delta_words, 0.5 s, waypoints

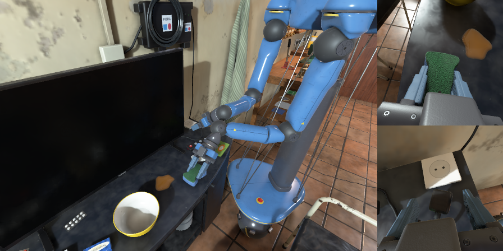R 62 588 890, -51 68 53, 72 0 69, 80. L 27 603 536, -49 67 -56, -75 0 66, 44. Camera 1370, 0 55 83, 100 0 0

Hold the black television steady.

R left 5 up 39 ccw 11 L up 5 close 1
